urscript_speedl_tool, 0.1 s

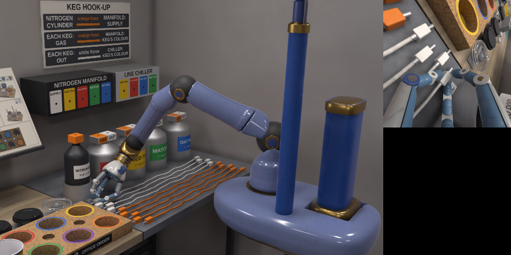R -320 682 1544, -47 69 -54, -88 -36 31, 23, tips 0 -19 146, 18 10 146, -17 10 146. Base. Camera 702, 1 26 97, 100 -2 0

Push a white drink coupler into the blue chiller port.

speedl(in_tool([0.003, 0.002, -0.003, 0.00, 0.00, 0.00]), a=5)
rq_move(209)
set_thumb([0.000, 0.000, 0.000])
set_index([-0.012, -0.006, -0.007])
set_middle([0.013, -0.005, -0.001])
set_base([0.000, 0.000, 0.00])
